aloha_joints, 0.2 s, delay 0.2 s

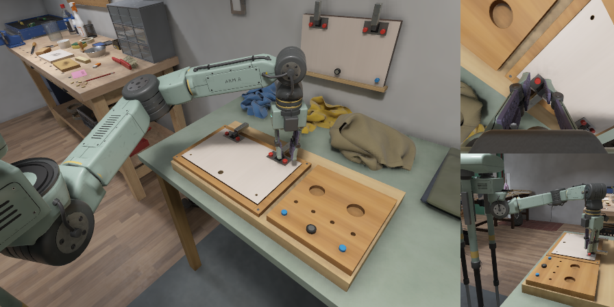R joints -15 100 82 86 -100 -99 79, 719 -264 101, 0 1 -100, -48 87 1, 25. Torso joints 618. Base. Camera 147 -447 571, 66 43 -62, 47 -87 -10
[-0.269, 1.751, 1.429, 1.500, -1.740, -1.732, 1.380, 0.21, 0.618, 0.000, 0.000, 0.000]

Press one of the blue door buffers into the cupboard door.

[-0.182, 1.796, 1.411, 1.563, -1.796, -1.737, 1.219, 0.21, 0.618, 0.000, 0.000, 0.000]
